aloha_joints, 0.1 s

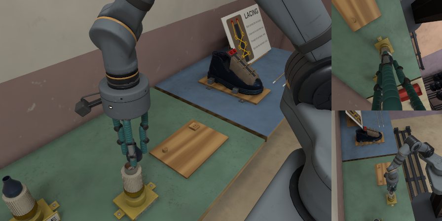R joints 51 -81 32 112 -11 42 93, 462 50 190, 0 0 -100, -96 -27 0, 38. Torso joints 871. Camera 110 302 620, 56 -59 -58, -74 -68 -2
[0.892, -1.410, 0.563, 1.947, -0.194, 0.735, 1.624, 0.30, 0.871]

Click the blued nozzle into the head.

[0.885, -1.406, 0.577, 1.937, -0.193, 0.731, 1.629, 0.24, 0.871]
